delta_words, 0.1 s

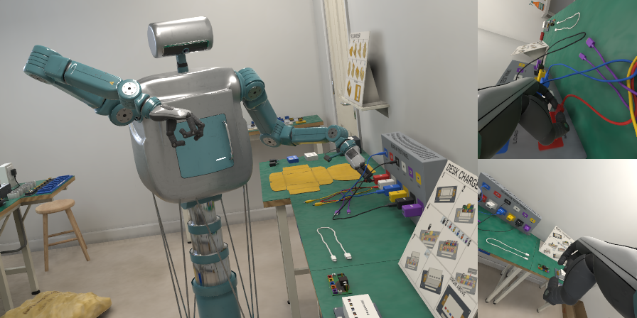R -174 253 1555, 25 96 -9, 91 -26 -32, 18, tips 17 24 106, 17 70 108, 7 44 74. L 402 553 1983, 50 86 -6, 0 7 100, 4, tips 20 -34 106, 19 -60 108, 6 -45 63. Base. Camera 1424, -3 20 98, 99 15 0

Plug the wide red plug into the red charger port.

R right 1 open 1t500500500i500500500m500500500 L right 8 away 1 tipaway 0 close 4t501480488i504519488m500500500 B500500500
